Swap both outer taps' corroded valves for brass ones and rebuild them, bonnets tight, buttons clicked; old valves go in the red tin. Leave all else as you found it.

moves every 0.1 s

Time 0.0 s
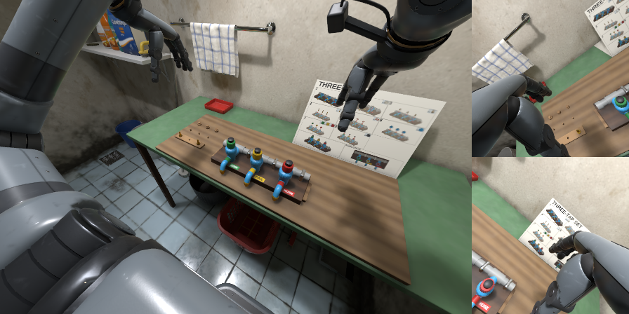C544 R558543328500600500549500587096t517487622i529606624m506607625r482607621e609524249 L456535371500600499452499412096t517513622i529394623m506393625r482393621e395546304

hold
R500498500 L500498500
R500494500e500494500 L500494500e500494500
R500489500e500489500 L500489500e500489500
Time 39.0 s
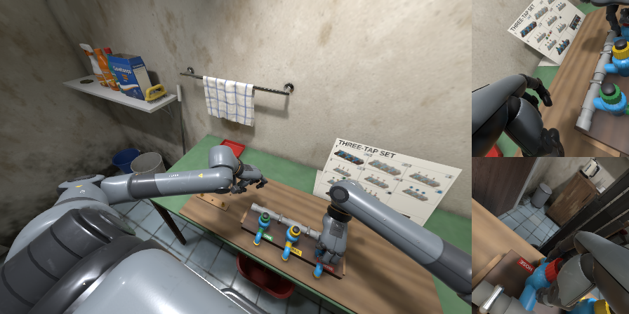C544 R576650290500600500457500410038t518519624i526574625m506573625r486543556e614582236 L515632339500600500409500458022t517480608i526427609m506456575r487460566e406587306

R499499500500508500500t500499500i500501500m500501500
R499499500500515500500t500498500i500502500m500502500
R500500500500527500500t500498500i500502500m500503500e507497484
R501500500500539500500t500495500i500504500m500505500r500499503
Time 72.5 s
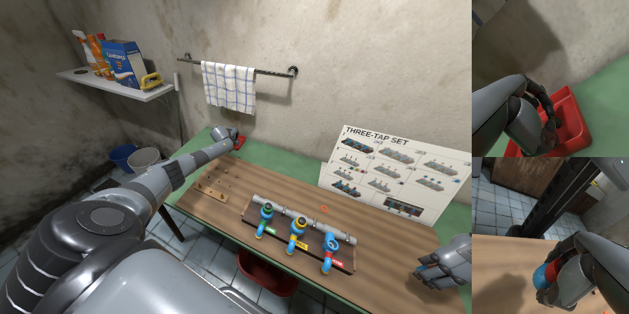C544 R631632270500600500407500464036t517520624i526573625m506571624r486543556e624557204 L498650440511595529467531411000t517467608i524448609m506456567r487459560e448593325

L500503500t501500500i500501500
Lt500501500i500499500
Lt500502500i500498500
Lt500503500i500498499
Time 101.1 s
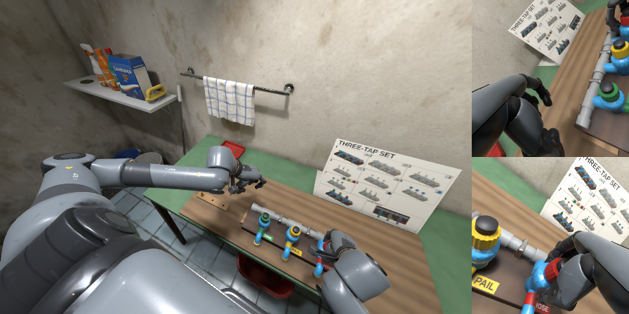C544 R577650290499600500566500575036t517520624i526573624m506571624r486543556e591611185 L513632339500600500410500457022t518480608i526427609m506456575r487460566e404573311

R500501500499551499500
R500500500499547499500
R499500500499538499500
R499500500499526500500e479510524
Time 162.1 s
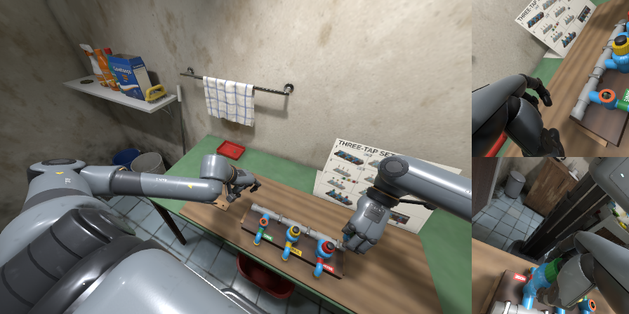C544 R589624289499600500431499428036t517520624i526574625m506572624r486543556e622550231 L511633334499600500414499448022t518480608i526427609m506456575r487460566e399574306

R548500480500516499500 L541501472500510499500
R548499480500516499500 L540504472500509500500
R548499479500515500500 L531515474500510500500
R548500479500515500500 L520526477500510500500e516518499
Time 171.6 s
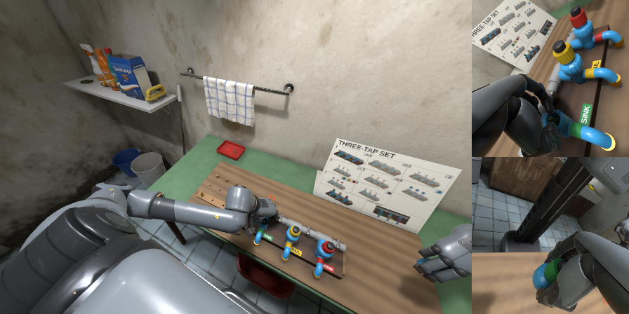C544 R628624272500600500407500464036t517520623i526573625m506572624r486543556e625545207 L528655318500600500405500468005t518471607i525442609m506457575r487460566e415597307

Lt500497500i500505500
Lt500496500i500505500
Lt500496500i500504500
Lt499500500i500501500
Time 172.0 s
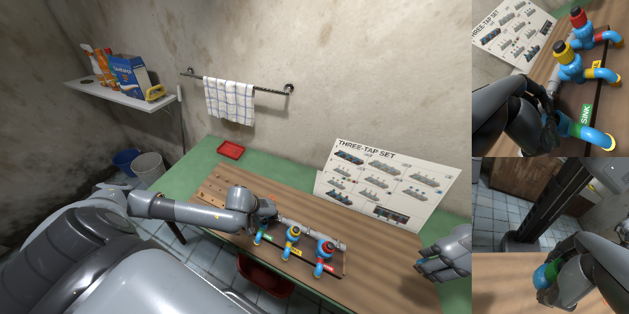C544 R628624272500600500407500464036t516520623i526573625m506572624r486543556e625545207 L528655318500600500405500468000t518468608i524448609m506457575r487460566e415597307

Lt500498499i500502499m500500499r500500499
Li500502498m500500497r500500497
Lt501496499i500503498
Lm500500497r500500497
Li500503499m500500497r500500497
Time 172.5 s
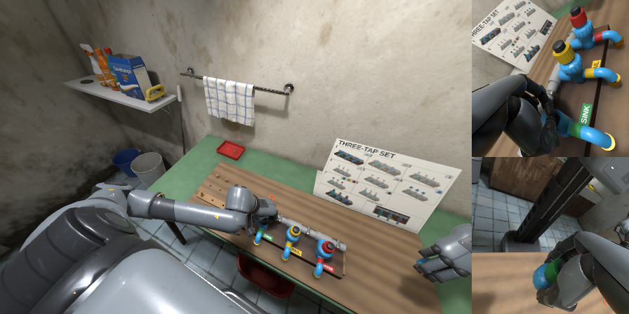C544 R628624272500600500407500464036t516520623i526573625m506572624r486543556e625545207 L528655318500600500405500468000t517467607i524448608m506456572r487460563e415597307

hold
Lm500500497r500499498
L500500500
L500495500
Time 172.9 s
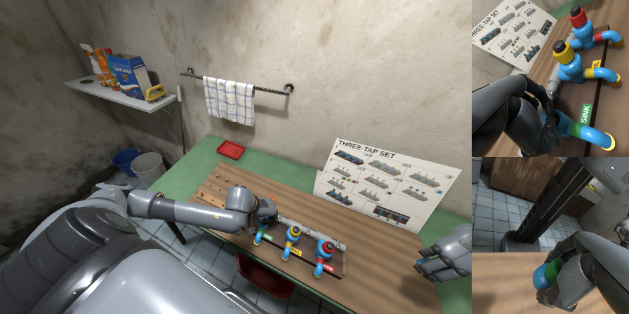C544 R628624272500600500407500464036t516520623i526573625m506572624r486543556e624545207 L528655318500600500405500468000t517467607i524448609m506456568r487459561e415597307

L500490500
L500485500
L500483500t501498499i500502499
L500483500
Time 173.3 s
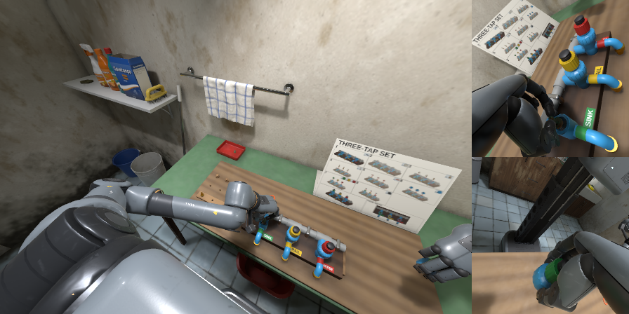C544 R628624272500600500407500464036t516520623i526573625m506572624r486543556e624545207 L528649318500600500405500468000t517467607i524448609m506456568r487459560e415595309

L500484500m500500501
L500490500
hold
hold
hold
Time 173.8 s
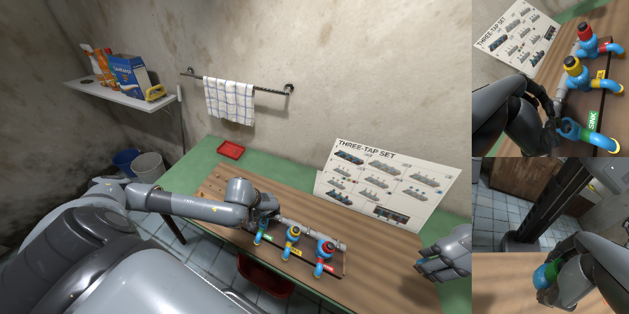C544 R628624272500600500407500464036t516520623i526573625m506572624r486543556e624545207 L528645318500600500405500468000t518467607i524448609m506456569r487459560e415593310

Rt503519496m500492497 L505497510500498500500
L510495522501495499500
L515492535502493498500
L517491544502491497500
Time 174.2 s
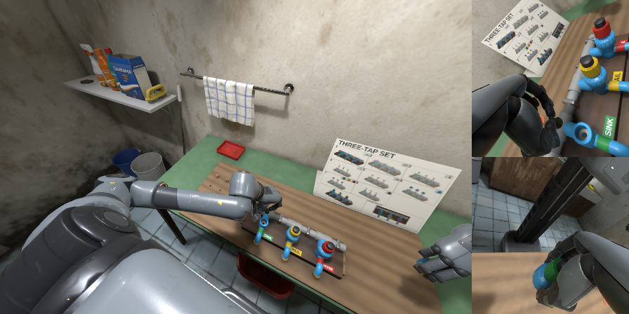C544 R628624272500600500407500464036t517520623i526573625m506571624r486543556e625545207 L532643327501600502407502462000t518467607i524448609m506456569r487459560e419594312

L513491549503489497500e515499511
L506493551503489497500
L496495551503489497500
L488498550503489497500
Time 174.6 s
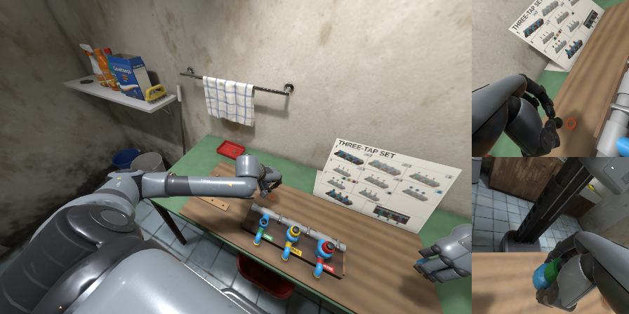C544 R627625272500600500407500464036t517520623i526573625m506571624r486543556e624545207 L535640348505600506415507448000t518467607i524448609m506456569r487459560e423593316

L482500550503489497500
L478501549503489497500
L476502548503490497500
L476502547503490498500
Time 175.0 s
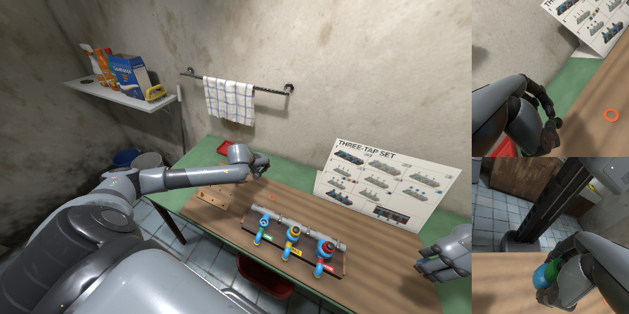C544 R628624272500600500407500464036t517520623i526573625m506571624r486543556e624545207 L527641370507599510425512435000t518467607i524448609m506456569r487459560e421591316

L477502547503490498500
L477502547503489497500
L477502548504489497500e503498503
L477502548503490498500e506498505
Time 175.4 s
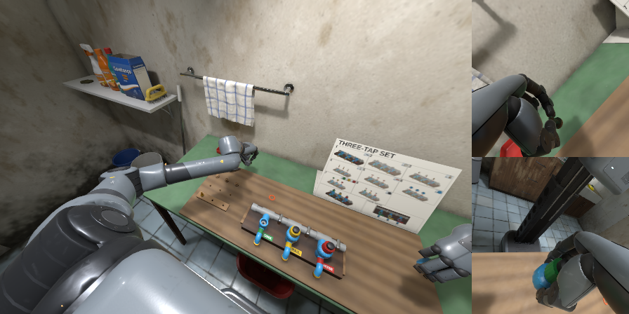C544 R628624272500600500407500464036t517520623i526573625m506571624r486543556e624545207 L517642391509598516436518425000t518467607i524448609m506456569r487459560e421591316

L477501548503490498500e509501505
L477502547503490497500t500497499i500503498e511503505
L477502547503490497500m500500499e514502506
L477502547503489498500e517502507
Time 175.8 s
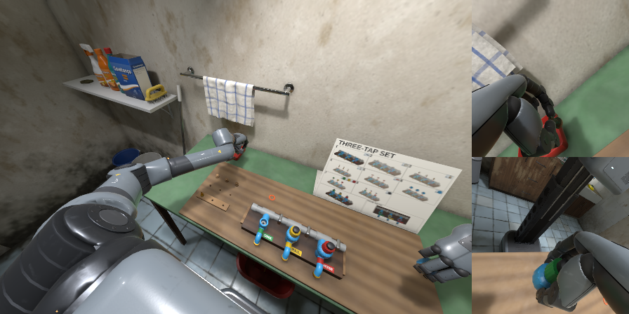C544 R628624272500600500407500464036t517520623i526573625m506571624r486543556e624545207 L507643412510597520449523417000t517467607i524448609m506456568r487459560e426591319

L478502547503489498500r500500499e521501509
L478503547503490498500e524500510
L479503546504490498500e528498511
L480503542503491498500e531497511
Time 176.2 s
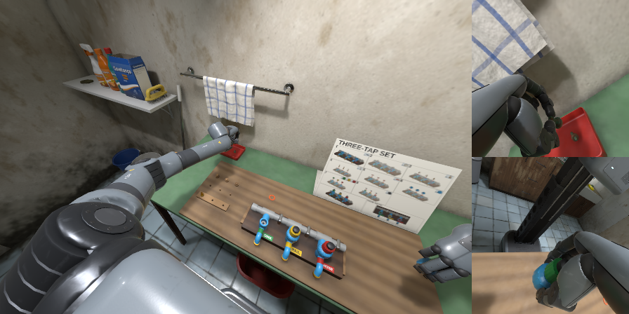C544 R628624272500600500407500464036t517520623i526573625m506571624r486543556e624545207 L498643431509596525461527412000t517467607i524448609m506456568r487459560e437590324

L485501532502493498500e528496509
L490501521502495499500e521496507
L496500510
L499500503501499500500
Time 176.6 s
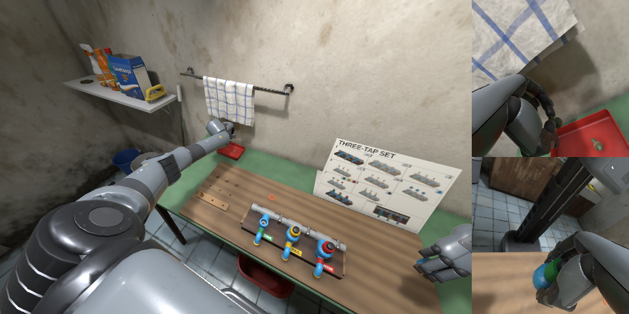C544 R628625272500600500407500464036t517520623i526573625m506571624r486543556e624545207 L492644444509595529470530409000t517467607i524448609m506456568r487459560e445588327

Lr500500501
hold
R500500500 Lm500500501
R500504500e500503501 L500504500e500505500
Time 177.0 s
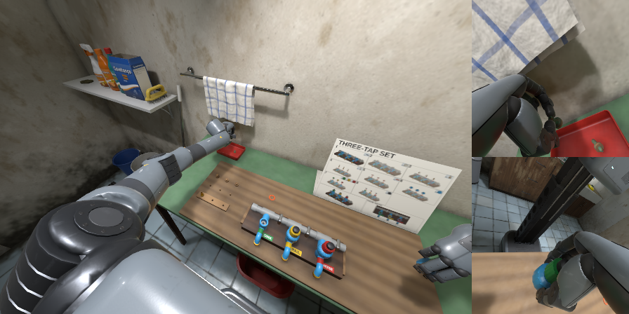C544 R628625272500600500407500464036t517520623i526573625m506571624r486543556e625545207 L492644444509595529471531409000t517467607i524448609m506456568r487459560e446588327

R500511500e500510501 L500511500e500512500
R500518500e500518500 L500518500e500519500
R500524500e500523500 L500524500e501522500
R500527500e500524501 L500527500e503523499
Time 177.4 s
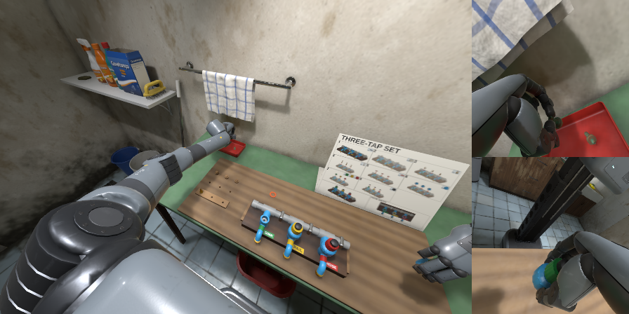C544 R628626272500600500407500464036t517520623i526573625m506571624r486543556e625544208 L492645444509595529471531409000t517467607i524448609m506456569r487459560e446588327

R500524500e500523501 L500525500e502522500
R499521500e500522500 L499522500e500522500
R499521500e500522500 L499521500e500522500
R499521500e500521500 L500521500e500522500
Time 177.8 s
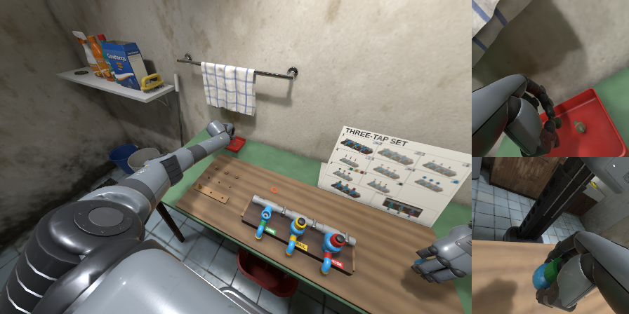C544 R628626272500600500407500464036t517520623i526573625m506571624r486543556e625544208 L492646444509595529471531409000t517467607i524448609m506456569r487459560e447588327

R500520500e500521500 L500520500e499522500
R500516500e500520498 L500516500e496521500
R500509500e500513498 L499509499e496514500
Rt501520496m500493498 Le498505500
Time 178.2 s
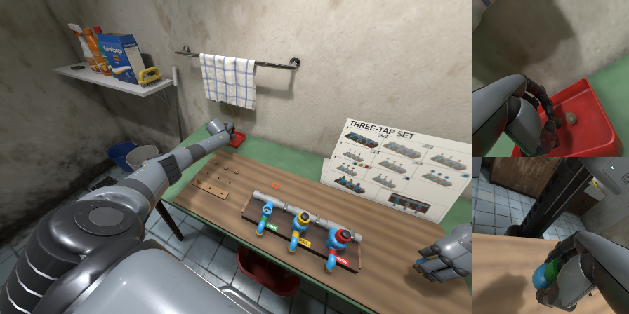C544 R627625272500600500407500464036t517520623i526573625m506571624r486543556e624544207 L492644444509595529471531409000t517467607i524448609m506456569r487459560e446589327

R500499499
L500500500
hold
hold
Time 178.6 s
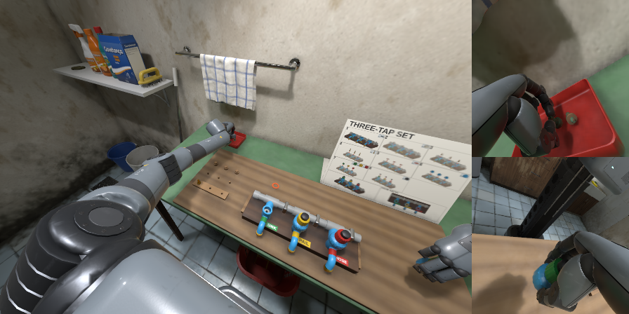C544 R628625272500600500407500464036t516520623i526573625m506572624r486543556e624545207 L492644444509595529471531409000t517467607i524448609m506456569r487459560e446589327

Lt501499500i500501500
Lt500501500i500501500
Li500499500
Lt500502500i500498500
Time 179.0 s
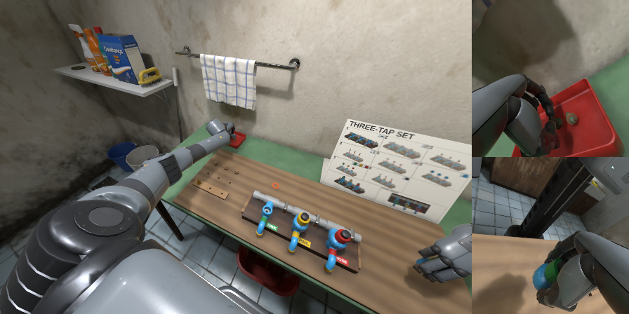C544 R628625272500600500407500464036t516520623i526573625m506572624r486543556e625545208 L492644444509595529471531409000t517469608i524447609m506456569r487459560e446589327

Lt500502500i500497500
Lt500503500i500497500
Lt500505500i501491500m500500502r500501502
Lt500502500m500500504r500501504
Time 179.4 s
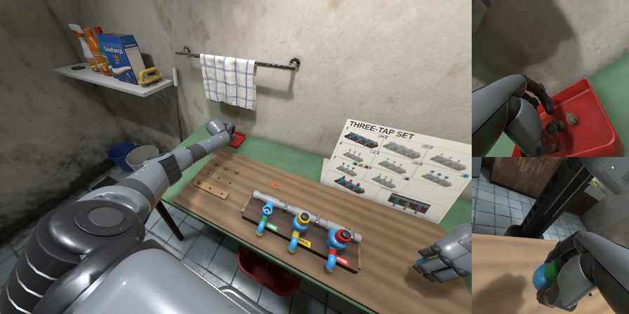C544 R628625272500600500407500464036t516520623i526573625m506572624r486543556e624545208 L492644444509595529471531409005t517472607i525443609m506456569r487459561e446589327

Lt500499500m500500505r500501505
R500499500 Li500497500
R500494500t503520496e500495500 L500495500m500500502r500500502e499495500
R500486500e500487500 L500487500m500500501r500500501e499487500
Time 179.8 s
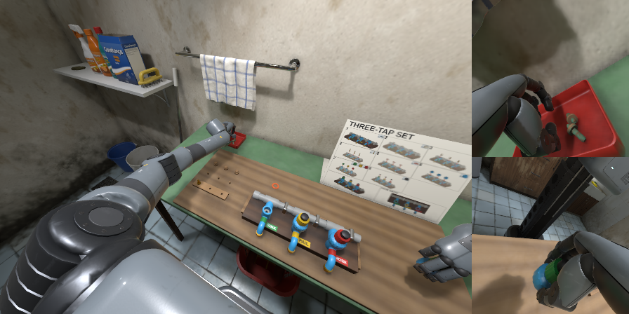C544 R628624272500600500407500464036t516520623i526573625m506572624r486543556e624545207 L492644444509595529471531409008t517471607i525436609m506457574r487460566e446589327

R499479499e500481500 L500479500e499481500
R499474499e500478499 L500474499e497479500
R500476499e500479499 L499476499e498480500
R500479500e500480500 L499479499e499480500
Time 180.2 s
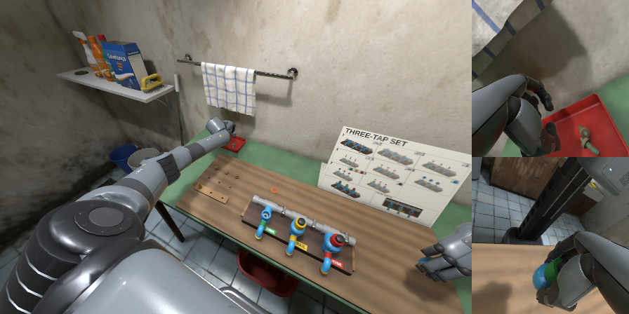C544 R628623272500600500407500464036t517520624i526573625m506572624r486543556e624545207 L492642444509595529471531409008t517471607i525436609m506457574r487460566e445589327

R500481500e500480501 L500481500e501480500
R500480500e500480500 L500480500e501479500
R500479500e500479500 L500479500e501478500
R499478499e500478500 L500478500e500478500
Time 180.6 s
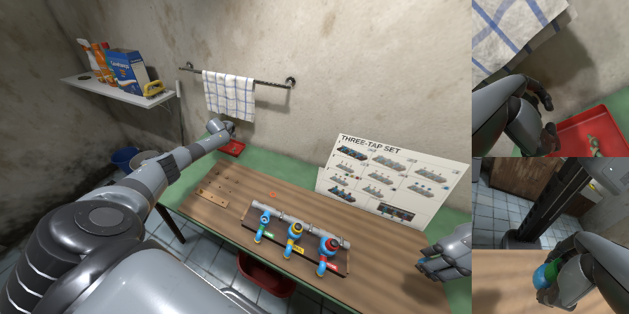C544 R628623272500600500407500464036t517520624i526573625m506572624r486543556e624545207 L492642444509595529471531409008t517471607i525436609m506457574r487460566e445589327

R500481500e500480501 L500481500e501480500
R500487500e500484502 L500488500e503483499
Le503491499
hold
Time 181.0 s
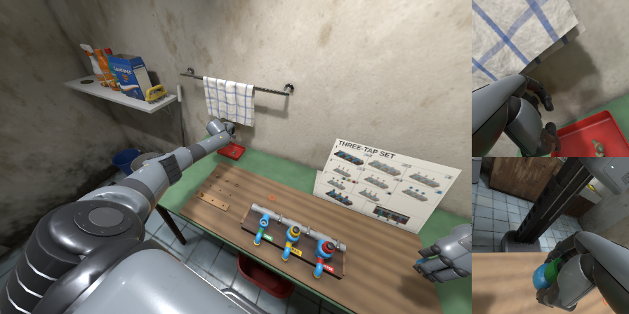C544 R627625272500600500407500464036t517520624i526573625m506572624r486543556e625544208 L492644444509595529471531409008t517471607i525436609m506457574r487460566e446588327

L500500500
hold
hold
hold
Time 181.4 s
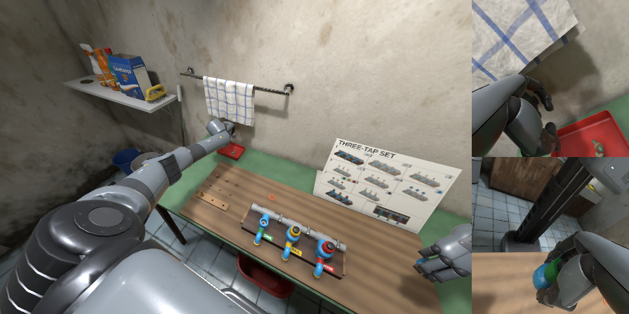C544 R627625272500600500407500464036t517520624i526573625m506572624r486543556e625544208 L492644444509595529471531409008t517471607i525436609m506457574r487460566e446588327

hold
L495500488499501501500t500505501i500495500
L490500475498503501500t500510500i501491500
L483500462497504502500
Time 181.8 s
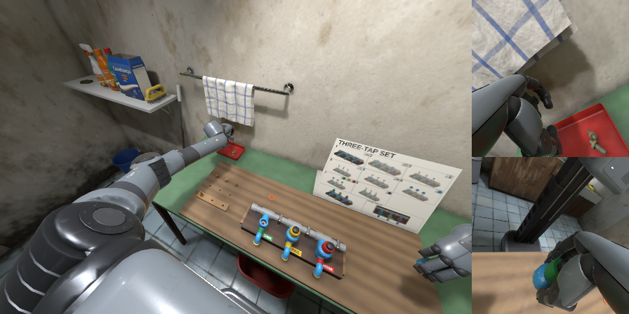C544 R627625272500600500407500464036t517520624i526573625m506572624r486543556e624544207 L489644437509596527468528410018t517477608i526430609m506457574r487460566e438590324

L480499454496505502500
L480500449495506502500
L481501448495506502500
L481501448495506503500e454481477
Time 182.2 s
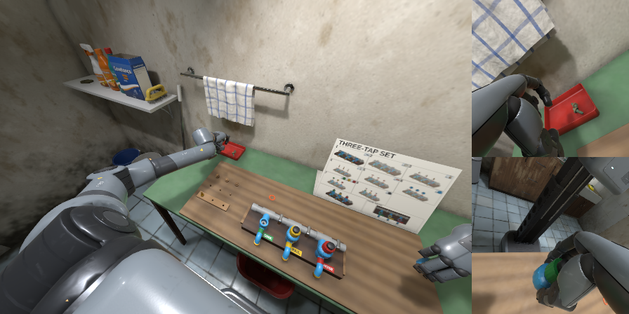C544 R628624272500600500407500464036t517520624i526573625m506572624r486543556e625544208 L481645415507598521460522411022t517481607i526427609m506457574r487460566e416589314

L480501449494506503500
L480502449494506502500
Rt504520496 L480502448495506502500
L480502448495506502500
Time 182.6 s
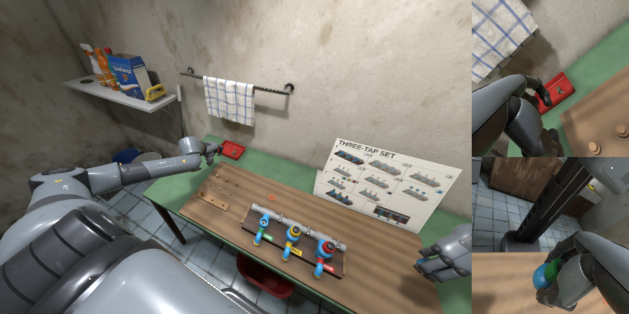C544 R628624272500600500407500464036t517520624i526573625m506572624r486543556e625544208 L473645395505599514453515413022t517481607i526427609m506457574r487460566e399578304

L480503448494507503500
L481506449494507503500
L480509450494506503500
L479515453494506502500e487470483
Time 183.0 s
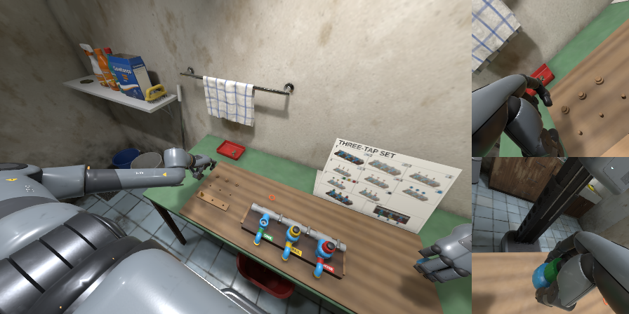C544 R627624272500600500407500464036t518520624i526573625m506572624r486543556e624544208 L463648371502600505444505417022t517481607i526427609m506457574r487460566e389564294

L480520458495505502500e491478486
Rt501519496 L484519468496504502500e493489487
L489513479497503501500
L494507490498502501500
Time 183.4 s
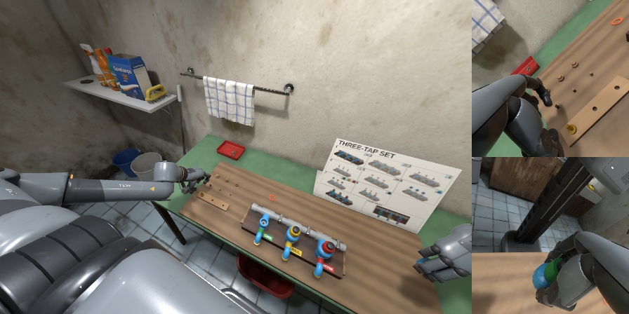C544 R628625272500600500407500464036t517520624i526573625m506572624r486543556e625544208 L457655358500600500440500420022t517481607i526427609m506457574r487460566e386559288

hold
hold
L500500500
L500501500t501497500i500503500
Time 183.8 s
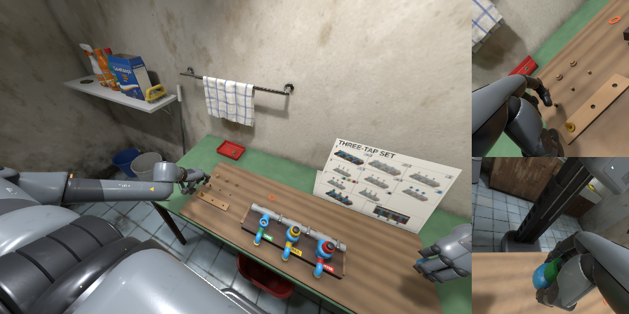C544 R627625272500600500407500464036t517520624i526573625m506572624r486543556e624544208 L457655358500600500439500421022t517481607i526427609m506457574r487460566e386559288

L501507500t500495500i499505500
L503514501i499505500
L503518501t500497500i500505500
L502518501t500498500i499505500
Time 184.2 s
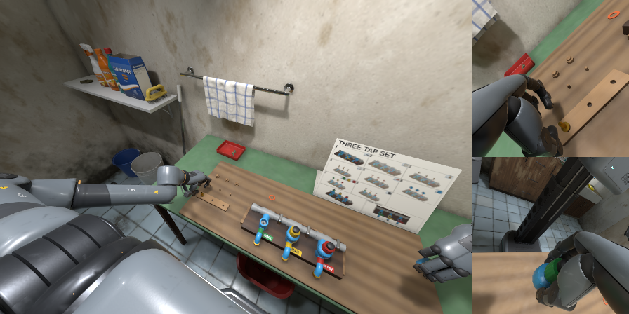C544 R627625272500600500407500464036t517520624i526573625m506572624r486543556e624544208 L458661358500600500439500421015t517476607i526433609m506457574r487460566e387565288

L501518500i499505500
L500516499t500498500i499505500
L500512500t500497500i499505500
L500507500t500496500i499505500
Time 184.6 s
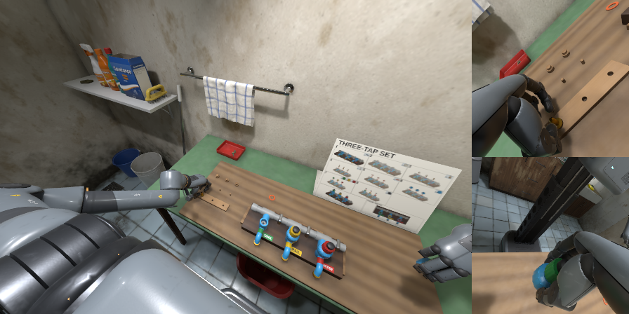C544 R628624272500600500407500464036t517520624i526573625m506572624r486543556e625544208 L458668358500600500439500421008t517473608i525440609m506457574r487460566e388572288

L500503500500499500500t500496500i499505500
Lt500496500i499505500
Lt500497500i499506500
Lt500497500i499506500
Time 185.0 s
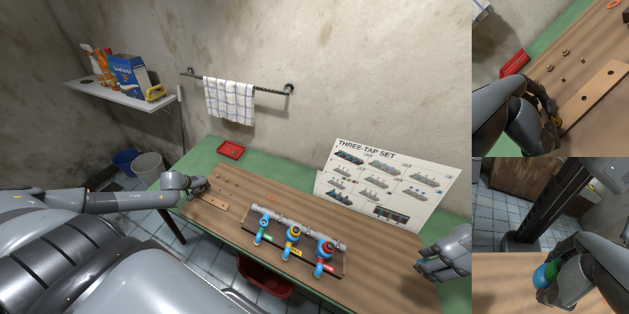C544 R627625272500600500407500464036t517520624i526573625m506572624r486543556e624544208 L458668358500600500440500420001t517469608i524447610m506457574r487460566e388573287

Lt500496500
Lt500499500i500501499
Lt501497498i500503497m500500499r500500499
Lm500500497r500500497
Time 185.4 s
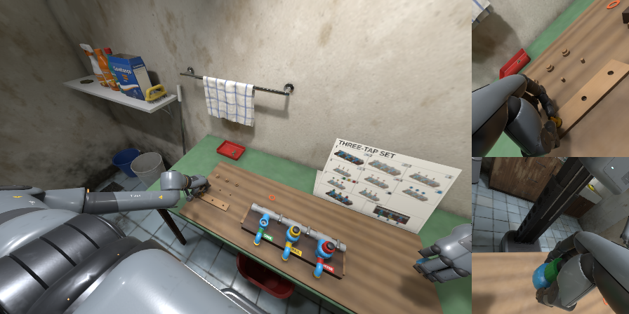C544 R627625272500600500407500464036t517520624i526573625m506572624r486543556e624544208 L458668358500600500440500420000t517468608i524448609m506457574r487460566e388573287

Lt501496498i500505498
Lm500500497r500500497
Lm500500497r500500497
Lm500500497
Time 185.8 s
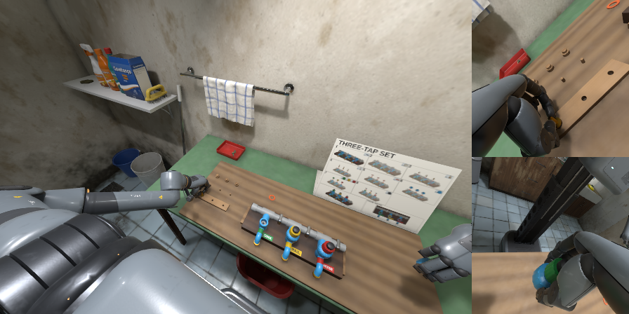C544 R627625272500600500407500464036t517520624i526573625m506572624r486543556e624544208 L458668358500600500440500420000t517467607i524449609m506456570r487460562e388573287

Rt501519496
Lm500499498r500499498
L499499500
L499495500
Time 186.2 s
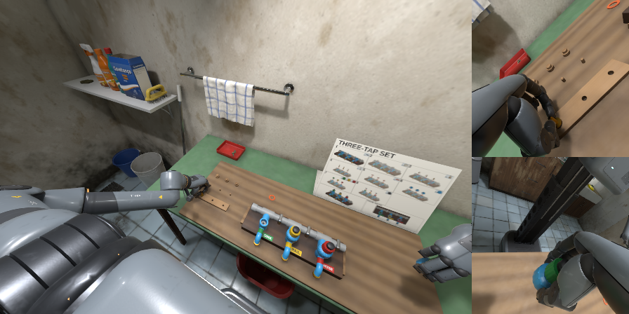C544 R627625272500600500407500464036t517520624i526573625m506572624r486543556e624544208 L458668358500600500440500420000t517467607i524449609m506456567r487459560e388573287

L500490499
L500485499
L500483500
L501483500
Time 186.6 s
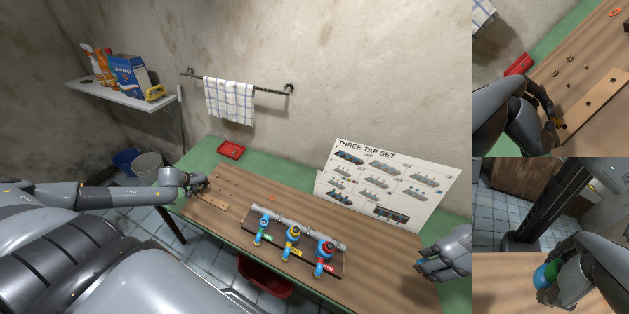C544 R627625272500600500407500464036t516520624i526573625m506572624r486543556e625544208 L458661358500600500440500420000t517467607i524449609m506455567r487459559e387567288

L500485500
L500490500
hold
hold
hold
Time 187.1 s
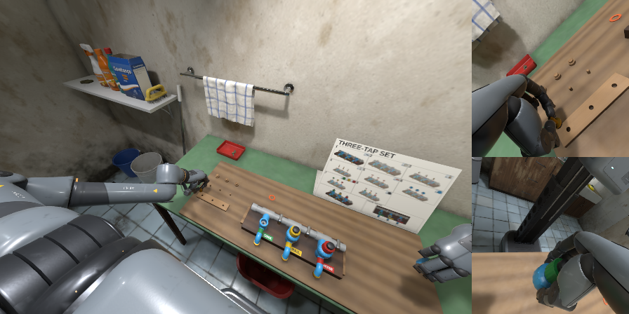C544 R627625272500600500407500464036t516520624i526573625m506572624r486543556e624544208 L458658358500600500440500420000t517467607i524449609m506455567r487459559e386563288

L506490502500503500500
L514478503500505500500
L524468501500508500500
L533465497500510500500
